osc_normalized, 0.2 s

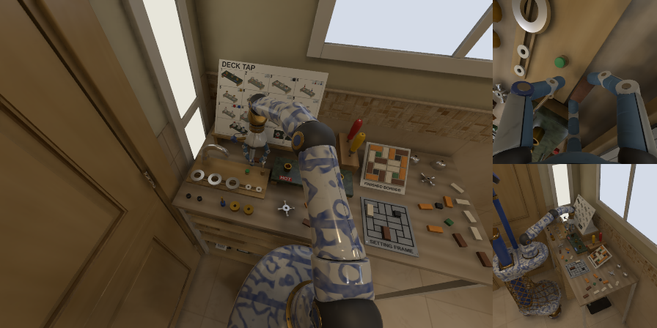R 552 277 53, -24 -1 -97, 97 -3 -24, 43, tips 0 -26 144, 29 13 146, -29 13 146. Base. Camera 12 170 751, 58 15 -80, 25 -97 0

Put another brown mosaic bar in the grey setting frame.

[-0.001, 0.004, 0.115, 0.000, 0.000, 0.000, 0.59, 0.000, 0.000, 0.000, 0.000, 0.000, 0.000, 0.000, 0.000, 0.000, 0.000, 0.000, 0.000]
